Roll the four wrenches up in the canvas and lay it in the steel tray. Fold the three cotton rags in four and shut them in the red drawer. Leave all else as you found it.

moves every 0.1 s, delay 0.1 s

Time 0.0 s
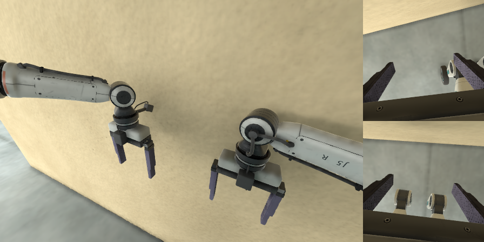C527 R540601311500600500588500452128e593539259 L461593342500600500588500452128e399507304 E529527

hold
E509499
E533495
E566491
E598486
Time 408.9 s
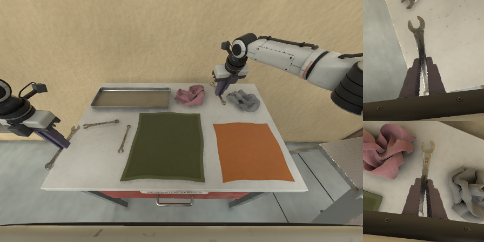C551 R547613383494596527597500524013e588538299 L392616315500600500599500484014e365537247 E500552

R502490490500491500500 L527492511500516500500
R502492489500491500500 L531493512500515499500
R502492488500491500500 L533493513500515499500
R502493487500491500500 L535494513500516500500
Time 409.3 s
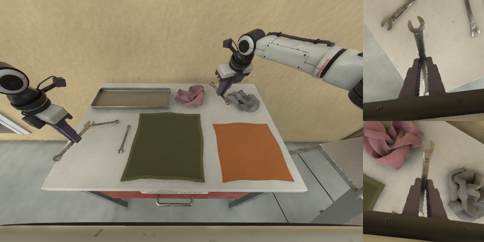C551 R548610378490596526593499537013e594536296 L405613320500600500592499461014e368538257 E500552

R503495486499491500500 L537495514501516500500
R503496486499491500500 L537496514501515500500e515499529
R502497486500491501500 L537497514500515500500
R502498486500491501500 L536498512500516499500
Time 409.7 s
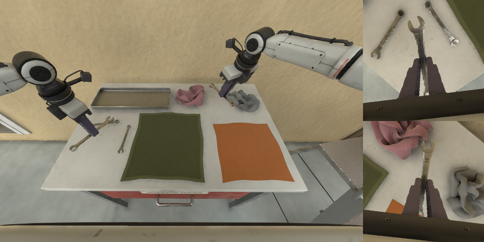C551 R549608373487596524588500548013e599535294 L419611325500600500582500443014e373538266 E500552

R503499486500490500500 L535499511500516499500
R503499486500488500500 L535500511501515500500
R502500486500486500500 L538501511501515500500
R503500485500486500500 L540502512500516500500
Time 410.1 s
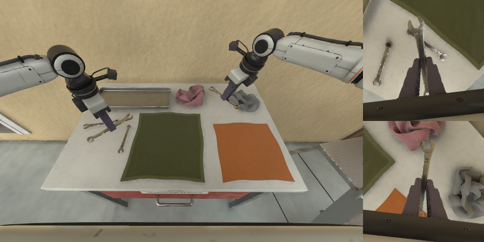C551 R550607366482596522577500563013e606536290 L437611331500600500564500423014e384539281 E500552

R503500484500486500500 L541503512500516500500e530500528
R503500484499486500500 L543504512501515500500
R503500483499485500500 L544504512501515499500
R503500483500485500500 L542506511500516499500
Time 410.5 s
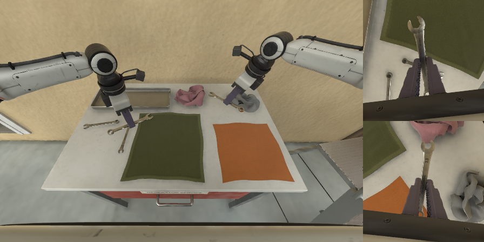C551 R551607359478596517562500579013e610537286 L455613336500600500544500410014e398541292 E500552

R504499483500486500500e510496492 L540506510500516500500
R503499482500486500500 L538506509501515500500e532503516
R503499483500485500500 L534507508501515500500e530502513
R502500483500485500500 L529508506501516499500e527502511
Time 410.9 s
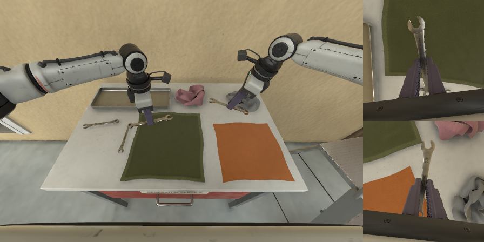C552 R553607353475596513545500589013e613535283 L471615340500600499524499403014e409542298 E500552

R501501483500486500500 L524510504500515499500
R501500484500486500500 L518510503500510499500
R501500484499485500500 L514513502501506500500
R500500485499485500500 L510516501501503500500
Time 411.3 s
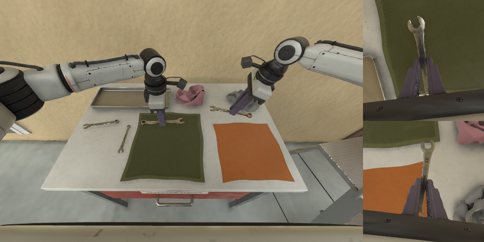C551 R553607345473596507524500597013e616536280 L482619342500600499503499400014e419543302 E500552

R500499487500487500500 L507517501500502500500
R500499490500490500500 L505514501
R500500493500492500500 L503510500
R499500496 L501506500
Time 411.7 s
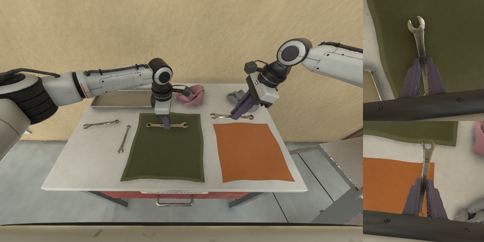C551 R553607339472596501503500600013e618536279 L485626343500600500500500400014e423548302 E500552

hold
L500499500500501500500
hold
hold
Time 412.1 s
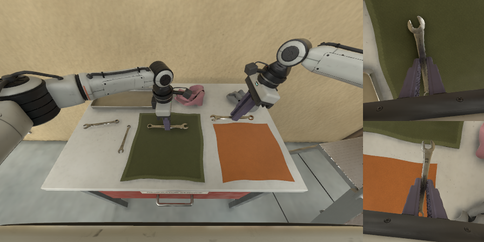C551 R553607339472596500501500600013e618536279 L485627343500600500499500400014e423548302 E500552

L500503500
L500506500
L500507500
L500506500
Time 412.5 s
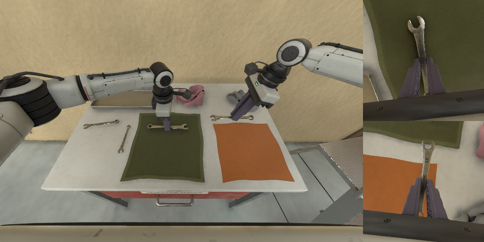C551 R553607339472596500501500600013e618536279 L485629342500600500499500400014e424549302 E500552

hold
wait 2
L500500500500500500512
hold
hold
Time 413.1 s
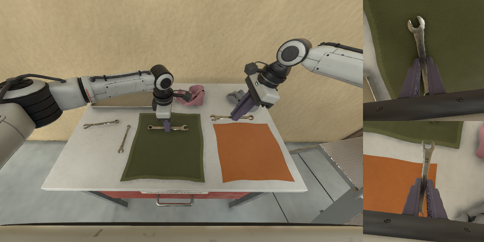C551 R553607339472596500501500600013e618536279 L485630343500600500499500400014e424550302 E500552

hold
hold
hold
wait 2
L500492500
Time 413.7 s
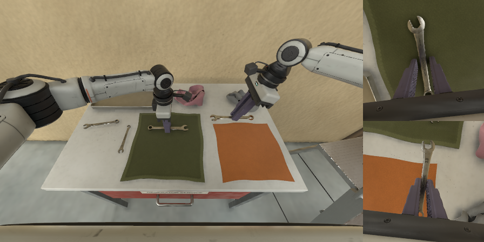C551 R553607339472596500501500600013e618536279 L485630343500600500499500400026e424550302 E500552

R498500500 L499483500500500500504
R495500500 L496475500
R492500500 L493473500500499500506
R488500499 L487479501e488485499
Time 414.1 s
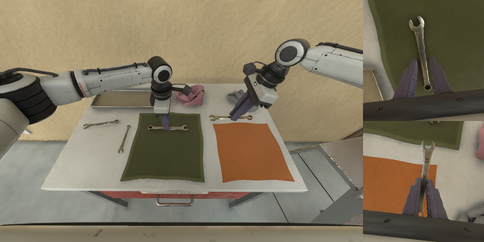C551 R551607339472596500501500600013e617537280 L484621343500600500499500400032e421545302 E500552

R483501499 L482485501500499500500e485490497
R477502499 L474489502500498500500e479494494
R471503498 L467492503499497500505e476494492
R467504498 L461493504
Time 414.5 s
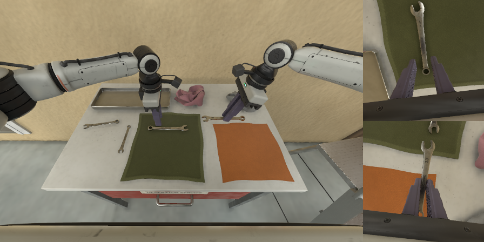C551 R541608338472596500501500600013e612537284 L473616344500600500502500400037e412542300 E500552

R466505498 L458493503500498500500
R465505498 L457495503500498500500
R464505498 L458497504500498501500
R465505498 L460499504500497501500
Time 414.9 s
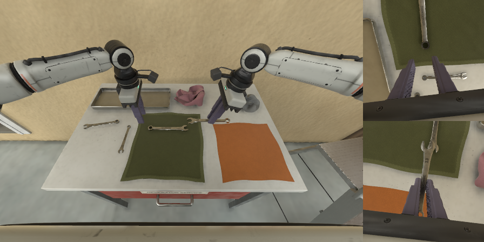C551 R526611337472596500501500600013e603539291 L455613345500600500505500400037e400541294 E500552

R466505498e478501513 L462500503500497500503
R465505498e476501513 L463501503500497500500
R464506498e474501513 L463502503500496500500
R463507498 L462503503500496500500e485497489
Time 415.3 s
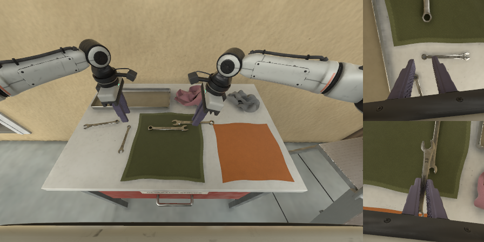C551 R513613337472596500501500600013e596539296 L440614347500600500510500400040e393540289 E500552

R464507499 L462503503500496501500
R465507498 L463503503500496501500
R468509498 L464505503500497500500
R472510499 L466506503500497500500
